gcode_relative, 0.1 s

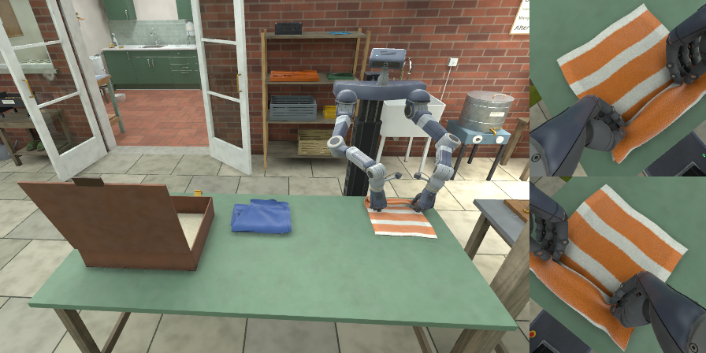R 571 -83 826, -64 16 -75, 77 15 -62, 0, tips 16 41 123, 23 55 125, 4 54 124, -12 50 122, -28 52 110. L 572 90 827, -65 -15 -75, -76 17 62, 0, tips 16 -42 123, 22 -56 125, 4 -55 124, -13 -50 121, -28 -53 109. Base. Camera 1811 -606 1744, -85 -5 -52, -5 100 -2

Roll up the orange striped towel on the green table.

T1 G91 G1 X-2.5 Y0.2 Z-0.5 A0.1 B0.3 C-0.2 S0.0
T2 G91 G1 X-2.3 Y-0.3 Z0.0
